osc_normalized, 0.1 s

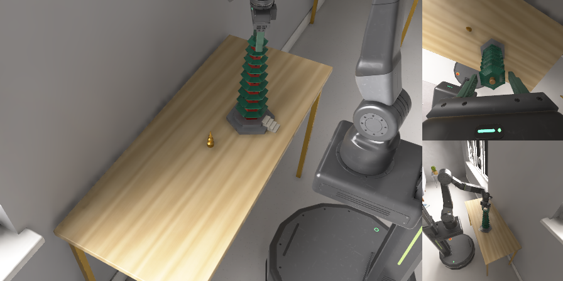R 468 -117 1041, -1 0 -100, 48 -88 0, 70. Base. Camera 59 966 1852, 31 -60 -74, -89 -47 0

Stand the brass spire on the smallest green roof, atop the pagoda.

[0.006, 0.003, 0.025, 0.000, 0.000, 0.000, -0.27, 0.000, 0.000, 0.000]
